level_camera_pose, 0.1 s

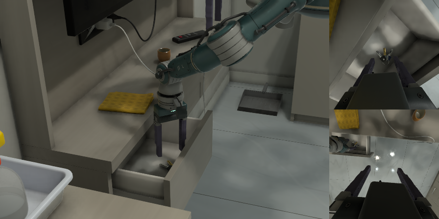R 128 413 1330, 0 100 0, 36 0 93, 80. L -5 704 1116, -2 100 -1, 91 2 41, 57. Camera 762, -1 46 89, 100 3 0
R532603583500600500536500593080 L499676529498600499591502541057

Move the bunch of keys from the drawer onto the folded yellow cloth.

L499676529498600499591502541064
